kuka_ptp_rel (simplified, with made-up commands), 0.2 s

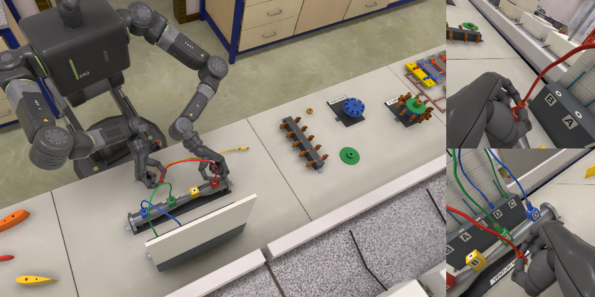R joints 100 7 -126 110 -159 99 25, 542 -13 64, 78 42 -47, 47 -88 0, 2, tips 18 34 106, 18 58 108, 6 45 62, -10 43 56, -22 42 51. L joints 66 32 -73 100 -2 -76 152, 660 124 90, 75 -44 -50, -50 -86 1, 1, tips 21 -36 105, 19 -58 107, 6 -45 63, -10 -43 56, -22 -42 51. Torso joints 186. Base. Camera 1006 -205 1120, -36 36 -86, 62 78 7

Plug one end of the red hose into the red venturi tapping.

R: GRIP(0.0)
L: GRIP(0.4)
